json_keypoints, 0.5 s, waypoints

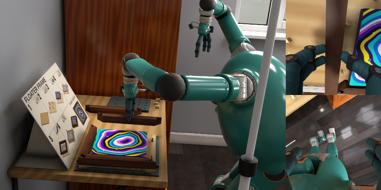R 281 -177 283, 0 0 -100, -17 -99 0, 113, tips 0 -65 145, 12 64 147, -12 65 146. L 475 296 90, 0 0 -100, -30 96 0, 22, tips 0 20 144, 12 -19 146, -12 -19 146. Base. Camera -13 1618 736, 29 -89 -36, -94 -33 5
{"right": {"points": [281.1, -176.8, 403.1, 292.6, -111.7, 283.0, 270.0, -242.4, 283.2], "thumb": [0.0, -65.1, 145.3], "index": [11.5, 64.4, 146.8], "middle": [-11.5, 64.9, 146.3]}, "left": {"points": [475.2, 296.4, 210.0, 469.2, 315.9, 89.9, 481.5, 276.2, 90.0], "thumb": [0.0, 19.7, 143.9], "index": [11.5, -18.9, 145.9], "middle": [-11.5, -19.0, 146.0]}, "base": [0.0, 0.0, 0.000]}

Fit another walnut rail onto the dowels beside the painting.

{"right": {"points": [280.7, -176.7, 403.3, 292.2, -111.7, 283.2, 269.7, -242.2, 283.4], "thumb": [0.0, -65.3, 145.3], "index": [11.5, 63.9, 146.5], "middle": [-11.5, 64.9, 146.2]}, "left": {"points": [483.9, 326.7, 207.3, 480.2, 337.3, 87.1, 488.4, 311.6, 87.6], "thumb": [0.0, -7.7, 130.0], "index": [11.5, 4.0, 136.7], "middle": [-11.5, 4.1, 136.6]}}
